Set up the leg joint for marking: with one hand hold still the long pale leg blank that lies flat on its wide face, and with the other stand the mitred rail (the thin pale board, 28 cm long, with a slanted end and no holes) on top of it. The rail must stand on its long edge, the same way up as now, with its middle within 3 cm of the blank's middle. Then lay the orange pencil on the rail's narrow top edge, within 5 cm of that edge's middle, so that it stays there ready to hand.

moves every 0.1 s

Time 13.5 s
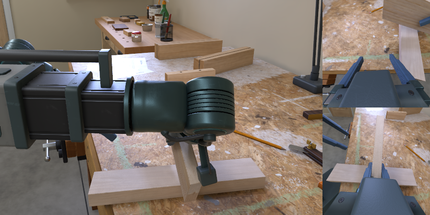C523 R506580394489563577599500515021e488540348 L470586417564573524534501406080e404540400

R499498500500499500500 L516501445499511501500
L515503447499511503500
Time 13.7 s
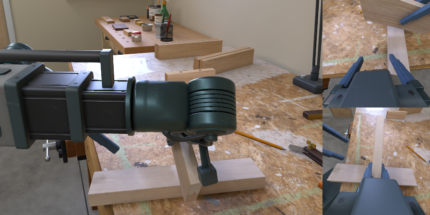C523 R506580394489563577599500515021e489540348 L473586408565573520529500404080e407540393

L513505452499510505500
L509509464498507507500
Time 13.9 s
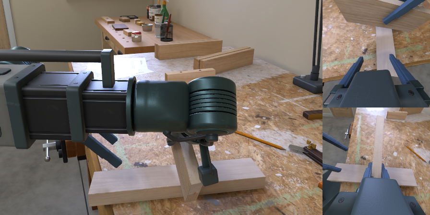C523 R506580394488563577599500515021e489540348 L477588394564576514519501402080e411540387

L504510478498504508500
L500507490498503507500
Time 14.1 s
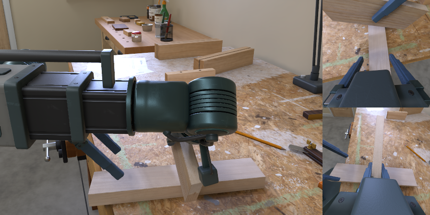C523 R506580394488563577599500515021e489540348 L478590389560580511516501401080e415540385

L498504497
L498501501499500502500
